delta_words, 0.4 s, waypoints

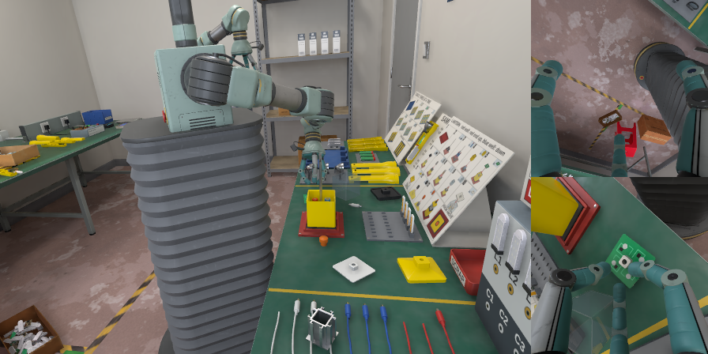R 143 468 1116, -8 82 -57, -2 57 82, 26, tips 0 -21 146, 18 11 146, -18 11 147. L -103 100 1494, 0 100 0, 76 0 -66, 142, tips 0 82 147, 71 -41 147, -71 -41 147. Base. Camera 532, -3 37 93, 100 8 0

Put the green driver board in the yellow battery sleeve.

R left 4 down 43 near 27 cw 1 open 1t500500499i500500500m500500500 L right 0 tipaway 0 B500500500
